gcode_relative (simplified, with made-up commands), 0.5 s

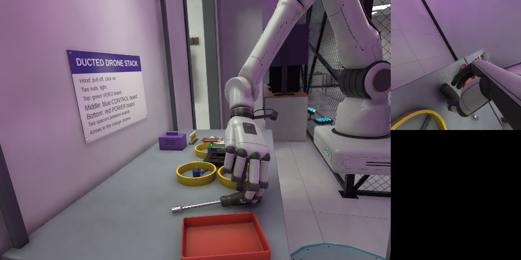R 431 329 900, 22 13 -97, -38 92 4, 46, tips 22 33 176, 34 100 178, 9 100 178, -14 57 94, -30 55 84. Base. Camera 383 887 1215, 28 -93 -25, -96 -27 -8

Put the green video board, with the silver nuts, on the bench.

G91 G1 X11.9 Y-7.5 Z89.2 A-0.2 B3.5 C-9.3 S38.0
M100 (thumb) 0.2 0.5 0.0
M100 (index) 0.0 1.3 0.1
M100 (middle) -1.0 -1.1 0.0
M100 (ring) 0.1 1.0 -0.2
M100 (little) -0.6 1.1 0.0
